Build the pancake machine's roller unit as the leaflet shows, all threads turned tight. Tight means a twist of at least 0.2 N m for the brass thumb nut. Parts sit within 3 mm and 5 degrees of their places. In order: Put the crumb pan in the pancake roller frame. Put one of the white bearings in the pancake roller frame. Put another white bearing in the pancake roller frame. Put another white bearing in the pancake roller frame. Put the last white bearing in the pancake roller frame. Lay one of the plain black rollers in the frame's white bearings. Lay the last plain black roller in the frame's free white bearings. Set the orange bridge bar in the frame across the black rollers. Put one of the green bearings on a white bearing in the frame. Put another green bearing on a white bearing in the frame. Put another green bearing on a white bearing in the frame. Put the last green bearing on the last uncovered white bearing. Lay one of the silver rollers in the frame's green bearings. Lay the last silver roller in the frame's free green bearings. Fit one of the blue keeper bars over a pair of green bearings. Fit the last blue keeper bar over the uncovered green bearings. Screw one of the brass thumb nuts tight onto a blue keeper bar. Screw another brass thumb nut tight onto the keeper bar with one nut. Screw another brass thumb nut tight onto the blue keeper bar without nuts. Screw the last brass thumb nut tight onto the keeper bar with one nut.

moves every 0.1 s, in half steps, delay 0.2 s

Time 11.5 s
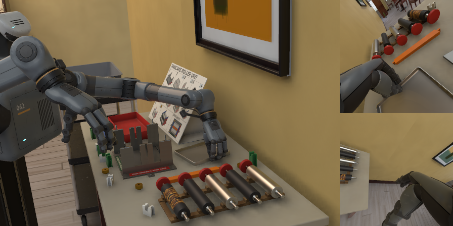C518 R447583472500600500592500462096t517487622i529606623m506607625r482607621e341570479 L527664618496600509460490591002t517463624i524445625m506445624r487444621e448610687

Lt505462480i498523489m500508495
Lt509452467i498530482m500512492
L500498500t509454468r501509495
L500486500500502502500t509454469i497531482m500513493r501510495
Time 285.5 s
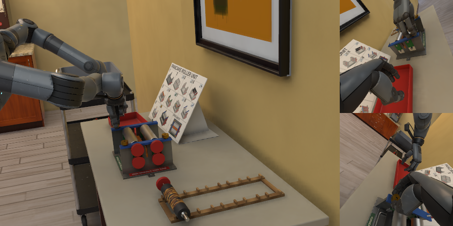C518 R434635650500600500490500599015t514530623i525560624m506563624r486543556e421571540 L428640705500600500418500557035t517478623i526428625m506427624r487460566e334545728

R498496502t503511497i500495498m500495498
Rt500499500i500501500m500501500
R500496502500496500500t500499500i500501500
R502498502500476500500t501499500i500502500m500502500
R502502500498452498500i500502500m500502500
R502502500498434500500t501495499i501506500m500506500r500499502
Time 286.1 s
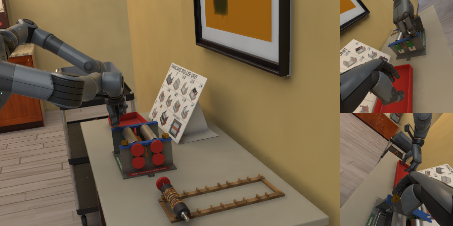C518 R434635650500600500486500599020t514527623i525561624m506565624r486543556e421571540 L428640705500600500418500557035t517478623i526428625m506427624r487460566e334545728

R502500500500424502500t501495500i501507501m500504500r500499505
R502500500500422502500t502496500r500498506 L502500500
R500500498500422500500t502500501r500498506
R498498498500430500500r500499505
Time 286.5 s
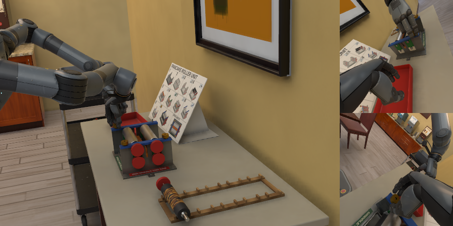C518 R435635650500600500440500580030t515522623i525568624m506570624r487542560e421571549 L428640705500600500418500557035t517478623i526428625m506427624r487460566e334545728

R500500498498442500500i500501500
R500500498498466500500t500501500r500500502
R500500498500488500500
hold
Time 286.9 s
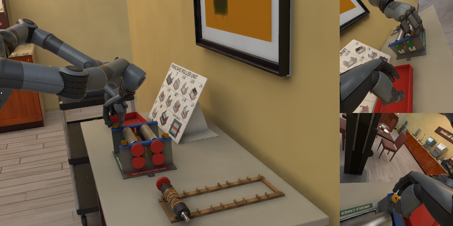C518 R434635650500600500410500543030t517523624i526570625m506570624r487540566e419571565 L428640705500600500418500557035t517478623i526428625m506427624r487460566e334545728

hold
hold
hold
R498500502 L498500502
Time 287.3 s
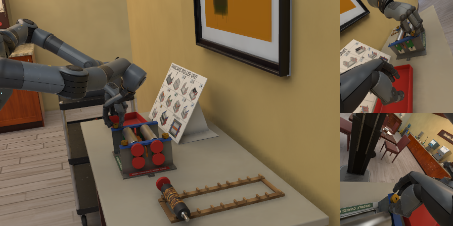C518 R434635649500600500409500540030t517523624i526570625m506570624r487540566e419571566 L428640705500600500418500557035t517478623i526428625m506427624r487460566e334545728

hold
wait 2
Rt500506500i499495500m500495501
R498500500t500512500i499489500m500490501
Rt500505499i500498500m500499500
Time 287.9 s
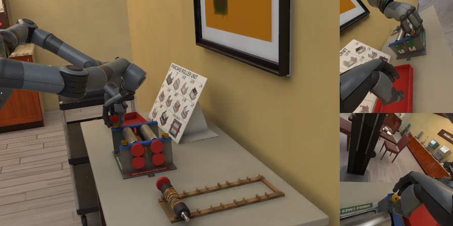C518 R434635650500600500409500541030t517523624i526570625m506570624r487540566e419571566 L428640705500600499418500557035t517478623i526428625m506427624r487460566e334545728

Rt502516495i500495498m500496497r500500498
Rt504530487i499490495m500490493r500500497
Rt505539481i499484493m500484492r500500497
Rm500485493r500500497
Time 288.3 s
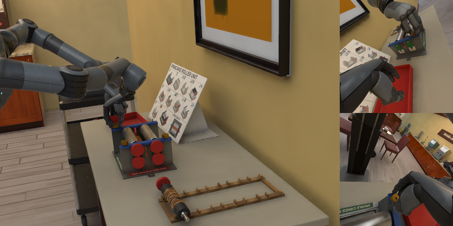C518 R435635649500600500409500541019t517528624i525564624m506564624r487540566e419571566 L428640705500600500418500557035t517478623i526428625m506427624r487460566e334545728

R492498503500502500500t505538481i499483493m500483492r500500497
R493498505500518500500i499483494r500500497e507494483
R493498505500538500500r500500497
R493498505500550500500
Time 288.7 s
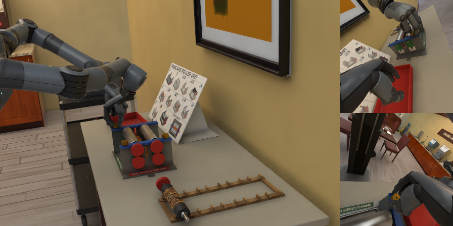C518 R435635649500600500409500542015t517531623i525562623m506564623r487540562e419571566 L428640705500600500418500557035t517478623i526428625m506427624r487460566e334545728

R495498505502558500500r500501498
R495498507502562500500
R495498507502562500500
R497498509502562500500t511538481i499485494m500482492r500501499e503488449
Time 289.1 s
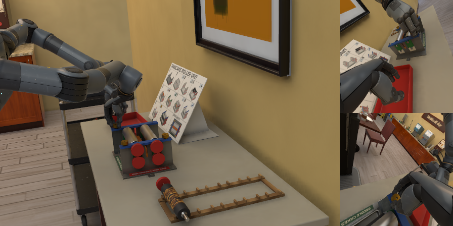C518 R435635649501600499429501570015t513531623i525561623m506564623r487540559e421571555 L428640705500600500418500557035t517478623i526428625m506427624r487460566e334545728

R499498508502562500500e503484457
R499498508502556500500t513539481r500501499e502486467
R499498508502546500500 L500502502
R499498508502528500500t515539480r500501499
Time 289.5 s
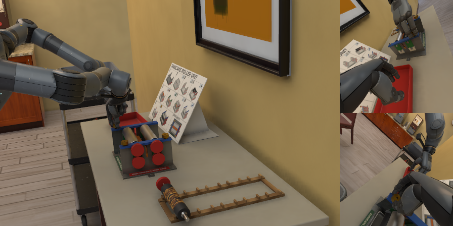C518 R434635649501600499468501595014t511531622i525560623m506564623r487542557e422569544 L428640705500600500418500557035t517478623i526428625m506427624r487460566e334545728

hold
hold
R501498508500502500500t517539480
hold
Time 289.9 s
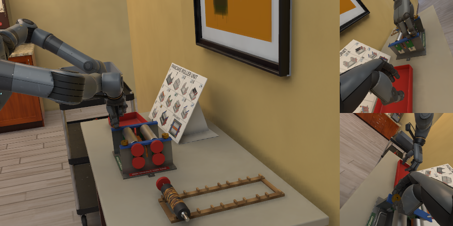C518 R434635649500600499488501599014t509531622i525559623m506564623r486543556e422569540 L428640705500600500418500557035t517478623i526428625m506427624r487460566e334545728

Rt514531487i499490496m500486494
R501496506t504511497i500496499m500495498
Rt499500500i500501500m500501500
R501496506t499500500m500501500
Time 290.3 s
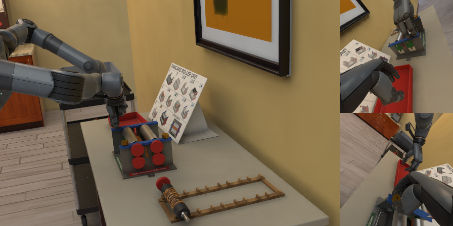C518 R434635649500600499488501599014t511531622i525559623m506564623r486543556e422569541 L428640705500600500418500557035t517478623i526428625m506427624r487460566e334545728

R503496506502498500500t500500499i500502500m500502500
R502498502500476500500t500500499i500502500m500503500
R502500500500450500500t501496499i501506500m500506500r500499502 L502500498
R502500500500432500500t505495501i501509501m500504501r500499505
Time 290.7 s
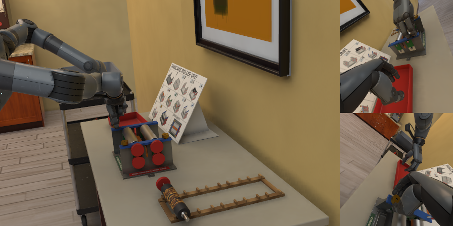C518 R434635650500600499488501599020t509527623i525561623m506565623r486543556e422569541 L428640705500600500418500557035t517478623i526428625m506427624r487460566e334545728

R498500500500424502500t507496501i501509501m500502501r500499505
R498498500500426502500t505499501i500503501m500500501r500499505
R500498500500438500500r500499505
R500498500500464500500t501501500r500499504
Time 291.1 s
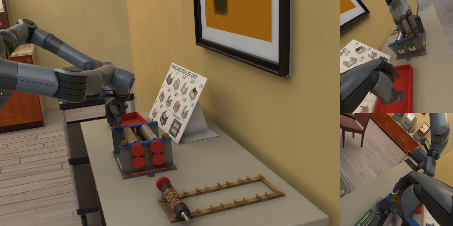C518 R434635650500600500444501583032t514522623i526570624m506571624r487542560e422570550 L428640705500600500418500557035t517478623i526428625m506427624r487460566e334546728

Rr500499503
R500500498
R500500498500500500500
hold
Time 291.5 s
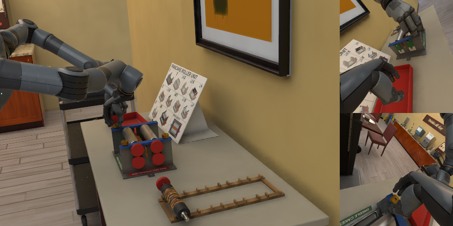C518 R434635650500600500422500563031t516523623i526570624m506570625r487540566e421571558 L428640705500600499418500557035t517478623i526428625m506427624r487460566e334546728

hold
R498500502t501502500i500498500m500497500 L498500502
Rt501508500i499492500m500492500
Rt500504500i499494500m500494500
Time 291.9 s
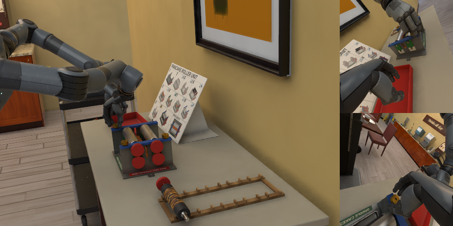C518 R434635650500600500422500563031t516523623i526570624m506570625r487540566e421571558 L428640705500600500418500557035t517478623i526428625m506427624r487460566e334546728

Rt501510498i500498499m500498498r500500499
R498500500t502523493i500494497m500494496r500500497
Rt505536485i499487495m500487493
Rt505537482i499485494m500486493r500500497
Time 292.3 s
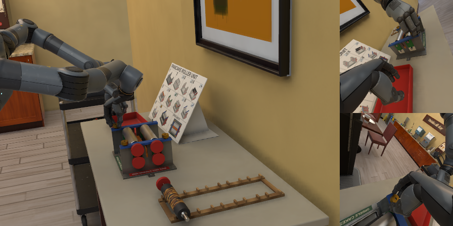C518 R434635650500600500422500563022t517526624i525564624m506564624r487540566e421571558 L428640705500600500418500557035t517478623i526428625m506427624r487460566e334545728

Rt506538482i499482493m500484493r500500497
R492498503500502500500r500500497
R492498503500518500500m500483493r500500497
R494498503500536500500t507538482m500484493r500500497e506492464
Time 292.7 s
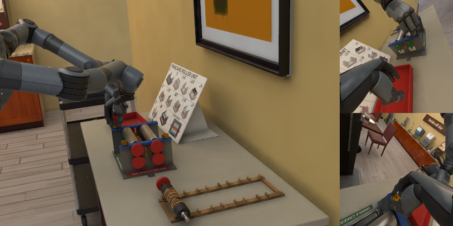C518 R435635649500600500422500563016t515530622i525563623m506562622r487540562e421571558 L428640705500600500418500557035t517478623i526428625m506427624r487460566e334545728

R494500503500550500500
R495500505500556500500
R497500507502560500500t511539481i499485494m500483492r500501499
R501500506502560498500
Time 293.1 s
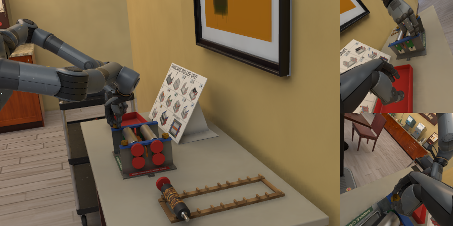C518 R434635649500600499439501579016t513529623i525561623m506562623r487540559e422570551 L428640705500600500418500557035t517478623i526428625m506427624r487460566e334545728

R503498506500554500500i499489496m500482491r500501499
R503498506500546500500
R503498506502528500500t512539481m500480490r500501499e502488489
R503498506
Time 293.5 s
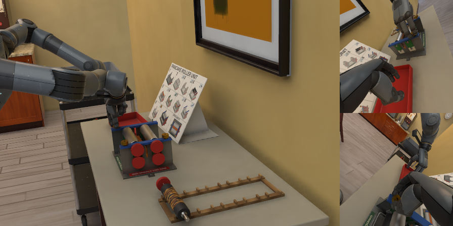C518 R434635649500600499477501597014t512530622i524557622m506564623r487541558e422567542 L428640705500600500418500557035t517478623i526428625m506427624r487460566e334545728

Rt515539481i499491496r500501499
hold
Rt512531488i499493497m500484493 L500500502
Rt504511497i500498499m500494498 L500490502
R503496506t500499500i500501500m500501500 L500476502
